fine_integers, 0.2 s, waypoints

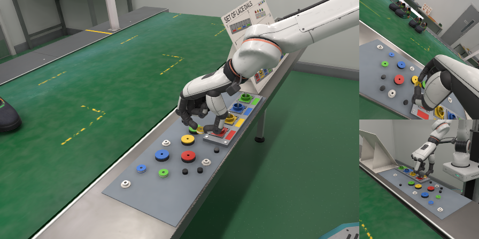R 619 290 56, 5 2 -100, 98 17 5, 7, tips 25 44 156, 26 83 158, 9 62 98, -14 58 87, -30 57 79. Camera 183 839 551, 57 -61 -55, -76 -65 -6
61939,28999,5628,20109,23823,669,697,2482,4432,15559,2556,8333,15802,879,6186,9755,-1444,5831,8686,-3049,5698,7872

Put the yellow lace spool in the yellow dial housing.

61997,23503,5630,20135,23778,532,0,2516,4867,15411,2622,7898,15612,871,6187,9745,-1470,5863,8652,-2991,5689,7866
